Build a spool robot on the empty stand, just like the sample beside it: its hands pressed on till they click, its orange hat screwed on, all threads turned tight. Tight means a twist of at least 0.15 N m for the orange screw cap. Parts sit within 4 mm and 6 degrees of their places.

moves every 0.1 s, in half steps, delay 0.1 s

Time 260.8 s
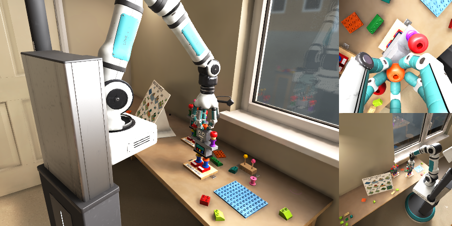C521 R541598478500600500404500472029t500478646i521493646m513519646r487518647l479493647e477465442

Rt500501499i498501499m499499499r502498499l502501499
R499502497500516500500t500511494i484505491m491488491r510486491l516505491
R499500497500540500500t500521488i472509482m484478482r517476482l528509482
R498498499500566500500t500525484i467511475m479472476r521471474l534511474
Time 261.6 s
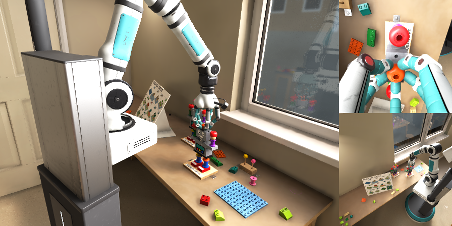C521 R541598478500600500407500537024t500481645i519493646m513516645r489516646l482495646e477465442

R498498499500606500500
R499498497500606500500
R499498497500604500500
R499498497500604500500
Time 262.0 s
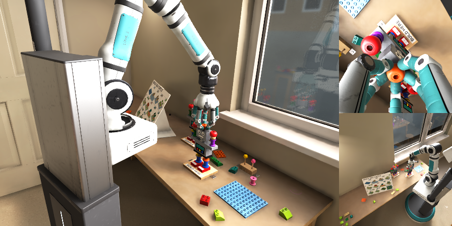C521 R541598478500600500462500592024t500481645i519493646m513516645r489516646l482494646e477465442

R498496499500606500500
R498496499500606500500
R499498497500606500500i468512476m478475476l533509476
R499498497500606500500
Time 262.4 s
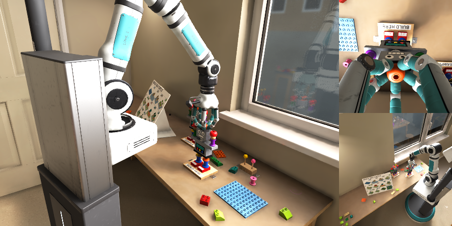C521 R541598478500600500539500592024t500481645i519493646m513516645r489516646l482494646e477465442

R499498497500606500500
R500498500500606500500
R500498500500604500500
R499498497500604500500
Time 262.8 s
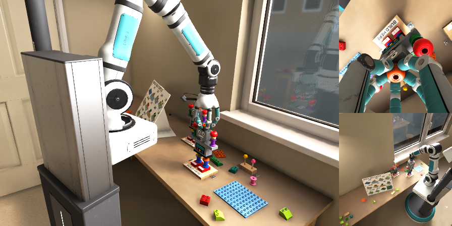C521 R542598478500600499594500535024t500481645i519494646m512516645r488516646l482494646e477465442

R499498497501606498500
R498498499501606498500
R498496499502606501500
R499496497502606501500
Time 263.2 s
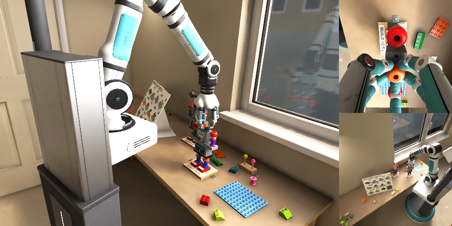C521 R541598478500600499591499458024t500481645i519494646m512517645r488516646l482494646e477465442

R499498497500606500500
R498498499500604500500
R500498500500604500500
R501498498501606498500
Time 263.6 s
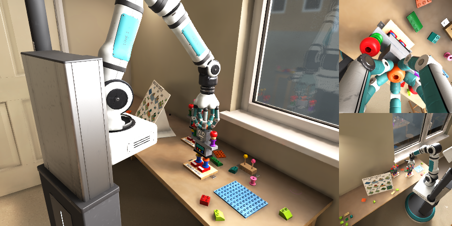C521 R541598478500600500533500406024t500481645i519494646m512517645r488516646l482494646e477465442

R499498497501606498500
R498496499500606500500
R498496499500594500500
R499498497500566500500
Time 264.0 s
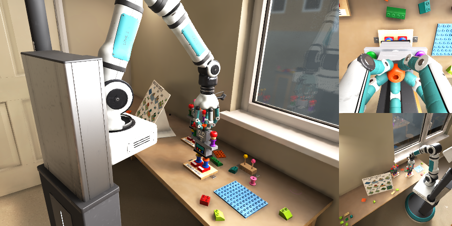C521 R541598478500600500455500411024t500481645i519494646m512517645r488516646l482494646e477465442

R499498497500540500500
hold
hold
hold
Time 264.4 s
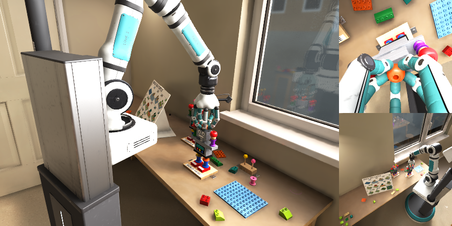C521 R541598478500600500428500431024t500481645i519494646m512517645r488516646l482494646e477465442

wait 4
Rt500514492i479507487m486483487r514482486l521507487
Rt500503499i496501498m497497498r503497498l504501498
Rt500499500i501500500m500501500r500501500l499500500
R498498499
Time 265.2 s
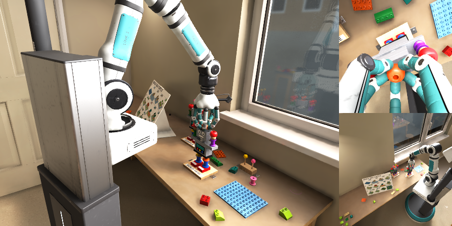C521 R541598478500600500428500431025t500480646i519494646m512517646r488516646l481494646e477465442

Rt500500499m500500499r500500499
R499498497500498500500t500500499i500500499m500500499r500500499l500500499
R499498497500478500500t500498499i502499499m501501499r499501499l498499499
R499498497500454500500t500497500m501502500
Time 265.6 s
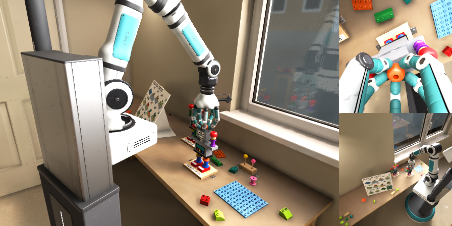C521 R541598478500600500430500429029t500478646i521493646m513519646r486518646l479493646e477465442

R498498499500428500500t500498500m501501500r499501500
R498498499500406500500r499502500l498499500
R499498497500396500500t500499501i501500501m501500501l498499501
R499498497500394500500m501501501r499502501
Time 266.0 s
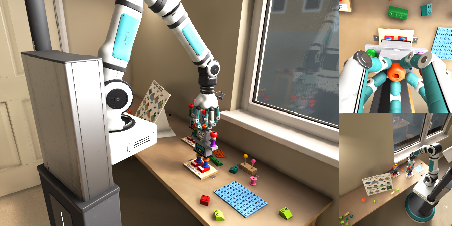C521 R541598478500600500482500402033t500476645i523493645m514520646r485520646l477492646e477465442

R499500497502394501500t500498501i501500501
R498500499502394501500l499500500
R500498500500396500500
R501498498500396500500
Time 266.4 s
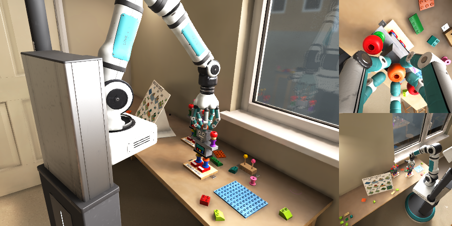C521 R541598478500600500558500419036t500474647i524492646m515521646r485521647l476492646e477465442

R499498497500394500500
R499498497500394500500
R498498499500394500500
R498500499500394500500
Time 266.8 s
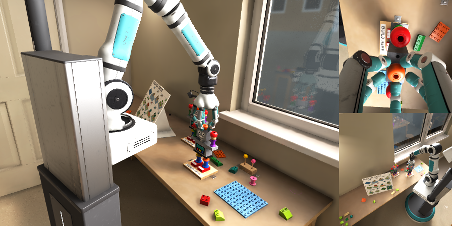C521 R541598478500600500599500485036t500474647i524492646m515521646r485521647l475492646e477465442

R499500497500394500500
R501498498500394500500
R501498498500396500500
R498498499500396500500
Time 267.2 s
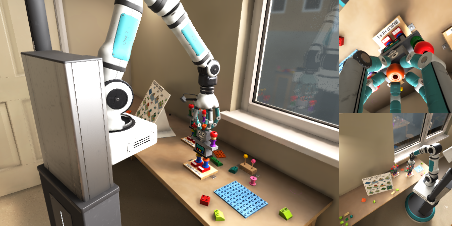C521 R541598478500600500585500553036t500474647i524492646m515521646r485521647l475492646e477465442

R498500499500394500500
R499500497500394500500
R501498498500394500500
R501498498500394500500
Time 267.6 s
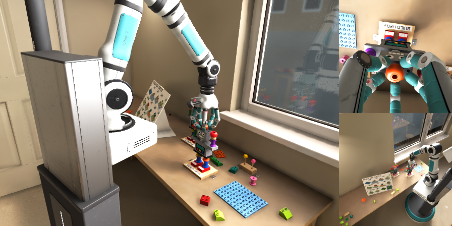C521 R541598478500600500512500599036t500474647i524492646m515521646r485521647l475492646e477465442

R498498499500394500500
R498500499500396500500
R499498497500396500500
R499498497500394500500
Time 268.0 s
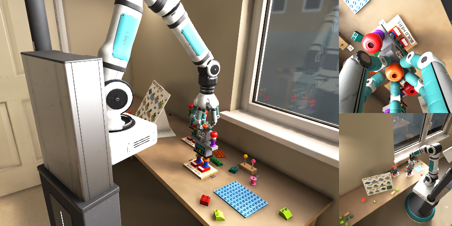C521 R541598478500600500437500578036t500474647i524492646m515521646r485521647l475492646e477465442

R499498497500394500500
R498500499500394500500
R500500500500394500500
R501498498500402500500
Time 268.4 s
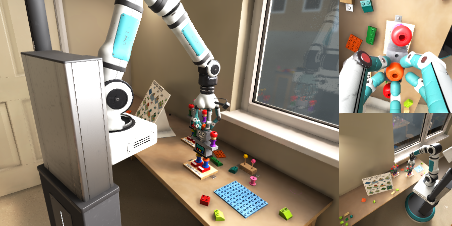C521 R541598478500600500402500518036t500474647i524492646m515521646r485521647l475492646e477465442

R499498497500440500500
R499498497500478500500
hold
hold
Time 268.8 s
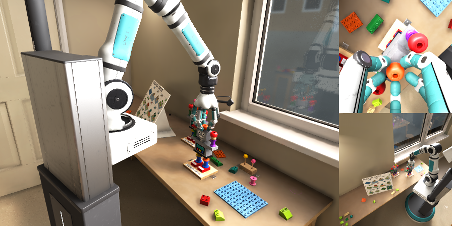C521 R541598478500600500404500471036t500474647i524492646m515521646r485521647l475492646e477465442

R498500499t500502500i499500500m499499500r501498500l501500500
R498502499t500505500i496501500m497496500r503495500l504501500
hold
Rt500505500i496501500m497496500r504495499l504502500
Rt500499500i500499500m499498500r504495500l504502500
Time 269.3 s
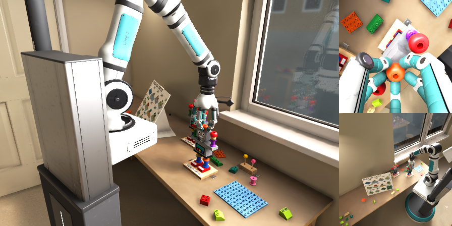C521 R541598478500600500404500471029t500478647i522493647m513518647r487518647l478493646e477465442

R499498497501502498500m500500499r501499500l504502500
R499498497500508500500t500503499i498501499m498498499r502498499l501500500
R499498497500516500500t500513494i484506492m490487492r510487491l514505492
R500500500500520500500t500520489i474509484m484478484r516478483l524508484
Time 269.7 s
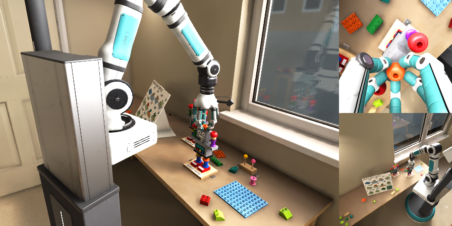C521 R541598478500600500403500474028t500477647i523492647m513518647r488517648l480493647e477465442

R498498499500520500500t500520489i474509484m484478484r516477482l525508483
R499498497500518500500i475508484r515478483l523507484
R499498497500498500500l523507485
hold
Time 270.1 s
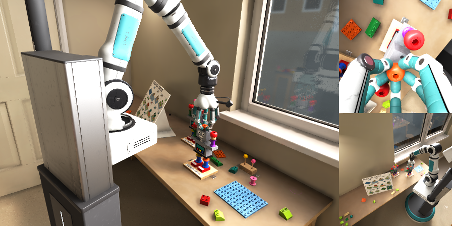C521 R541598478500600499401500487023t500479646i520493646m512516646r489515647l482494646e477465442

Rr515479483
hold
hold
R500498500500524500500
R500498500500552500500
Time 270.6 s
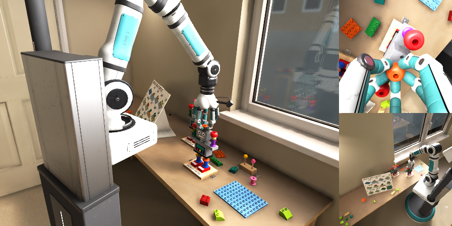C521 R541598478500600499401500484023t500479646i520493646m511516646r489515646l482494646e477465442

R498498499500576500500
R498498499500594500500
R498498499500604500500t500521488i472509482m483476481r516476481l525508483
R498500499500606500500t500525485i467510477m480473476r519473476l530510478
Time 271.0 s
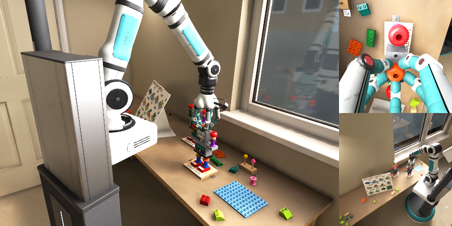C521 R541598478499600499407500537023t500479646i520493646m512516646r489515646l482494646e477465442

R498500499500606500500t500526484i466511475m480472474r520472474l531510477
R498498499502606501500
R501500498503606499500
R501500498500606500500
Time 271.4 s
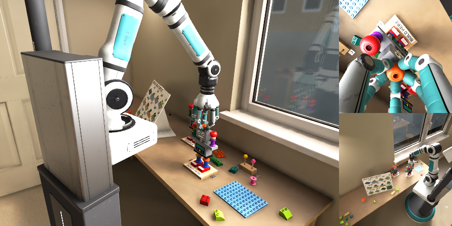C521 R541598478499600500462500593023t500480646i520494646m511516646r489515646l482495645e477465442

R498498499500604500500
R500498500500604500500
R501500498500606500500
R501500498502606501500
